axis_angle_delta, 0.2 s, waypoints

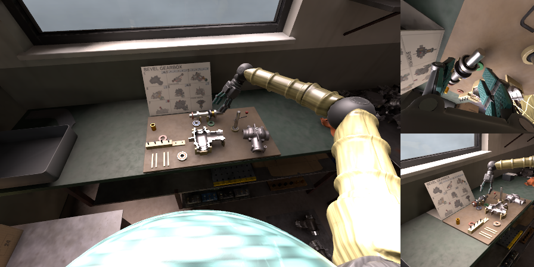R 889 -141 114, -13 52 -84, -91 -39 -11, 61. Base. Head -2 49. Camera 128 -4 735, 66 -2 -75, -3 -100 0

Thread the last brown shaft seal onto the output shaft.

position: -0.8 4.9 2.0; rotation: 0.09 -0.34 0.94 30.3; gripper: 6.1
base: 0.0 0.0 0.0
head: 0.7 0.0
